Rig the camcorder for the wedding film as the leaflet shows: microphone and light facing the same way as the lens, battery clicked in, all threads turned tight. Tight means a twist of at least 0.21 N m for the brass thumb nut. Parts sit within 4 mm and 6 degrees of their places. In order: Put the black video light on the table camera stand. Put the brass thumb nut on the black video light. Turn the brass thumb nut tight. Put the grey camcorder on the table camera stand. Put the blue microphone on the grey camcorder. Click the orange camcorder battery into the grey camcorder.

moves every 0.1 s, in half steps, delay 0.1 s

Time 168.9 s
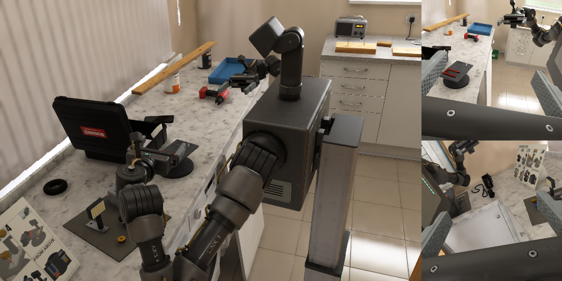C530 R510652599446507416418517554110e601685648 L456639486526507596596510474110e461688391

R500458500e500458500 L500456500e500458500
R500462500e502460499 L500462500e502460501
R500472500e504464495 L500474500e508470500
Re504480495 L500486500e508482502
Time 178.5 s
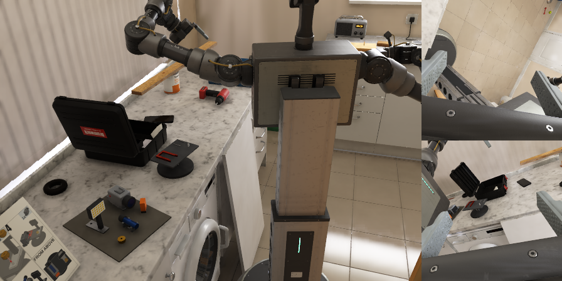C530 R638643657401507514515517597110e720676593 L472635683567573512573432500110e420603614

B500500570
R499500502 B501500575
B500500577
L498500499500498500500 B500500581
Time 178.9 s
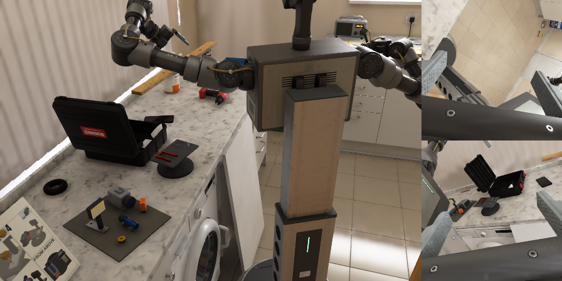C530 R619644669401507492494517598110e712676625 L450635659563573526572432516110e415603580

B500500583
B500500586
B500500585
R500500500 B500500585
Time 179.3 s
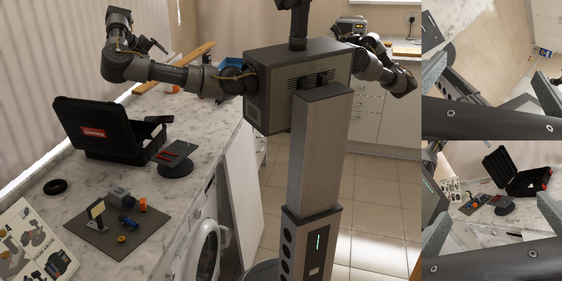C530 R593643677406507468470517594110e695676658 L432635626555573541565432534110e417603541

B500500583
L502500501 B500500582
B500500577
B500500573
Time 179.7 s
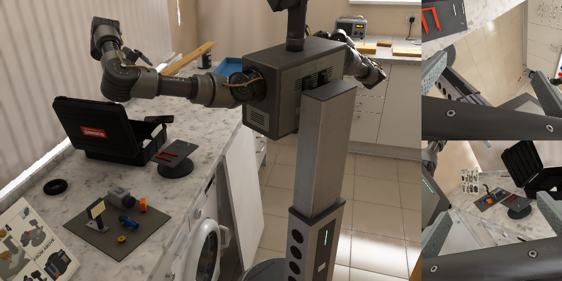C530 R568644679416507447448517584110e671676684 L423635591543573553555432548110e429603505

B500500568
B500500562
L501500502 B500500556
B500500549
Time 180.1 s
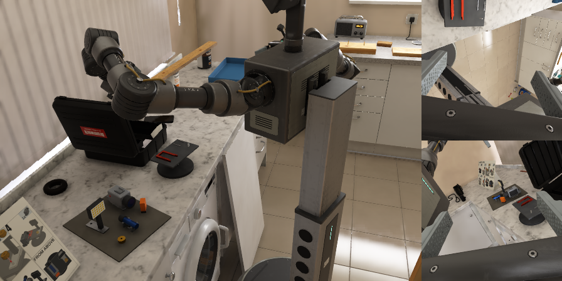C530 R548643676427507432433517573110e648676701 L423635563533573560545432558110e444603479

R502500501 L501500502 B500500541
B500500533
L501498502500502500500 B500500526
R501500502 B500500516
